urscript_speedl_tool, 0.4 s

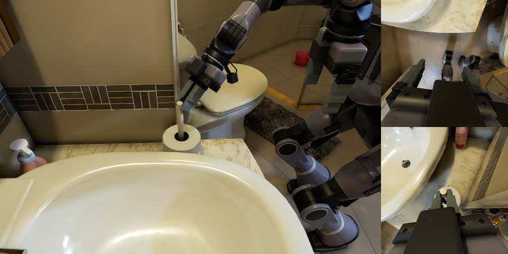R -18 425 549, -57 70 -43, -60 1 80, 14. L 276 330 469, 0 100 0, -3 0 100, 94. Camera 630, 0 68 74, 100 0 0

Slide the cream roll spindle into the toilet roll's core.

speedl(in_tool([-0.100, 0.000, 0.093, 0.00, 0.00, 0.00]), a=5) # right
rq_move(255) # right
speedl(in_tool([0.000, 0.000, 0.000, 0.00, 0.00, 0.00]), a=5) # left
rq_move(0) # left
